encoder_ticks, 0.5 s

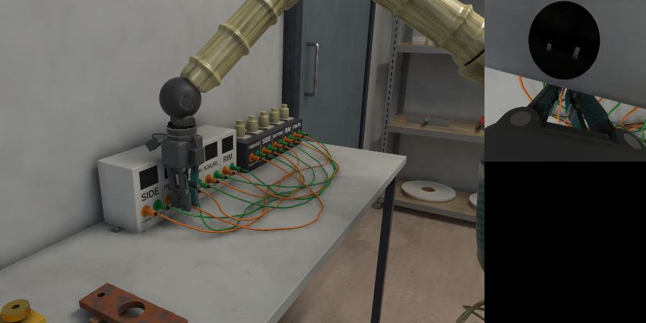R joints 128 3 31 91 -37 -47 61, 789 8 54, 2 -1 -100, -28 -96 0, 12. Torso joints 540. Camera 423 799 433, 26 -91 -32, -96 -28 -1
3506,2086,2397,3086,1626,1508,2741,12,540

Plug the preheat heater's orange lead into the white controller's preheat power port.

3491,2091,2398,3056,1624,1491,2726,0,540
